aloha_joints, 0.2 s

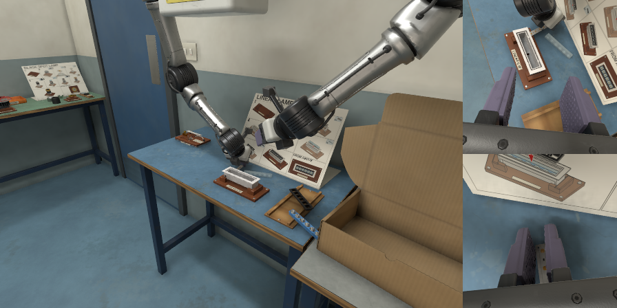R joints -12 0 -80 60 24 -77 56, -129 23 22, -61 -18 -77, -27 96 -1, 14. L joints 1 75 -74 118 109 -40 61, 71 268 253, -41 -71 -57, -87 50 0, 50. Torso joints 665. Base. Camera 668 634 526, -69 -58 -42, -64 77 -1
[0.019, 1.308, -1.284, 2.060, 1.901, -0.696, 1.068, 0.53, -0.207, 0.004, -1.388, 1.039, 0.417, -1.339, 0.980, 0.15, 0.665, 0.000, 0.000, 0.000]

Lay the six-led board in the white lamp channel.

[0.019, 1.308, -1.284, 2.060, 1.901, -0.696, 1.068, 0.53, -0.229, 0.063, -1.391, 1.229, 0.399, -1.454, 1.039, 0.10, 0.665, 0.000, 0.000, 0.000]
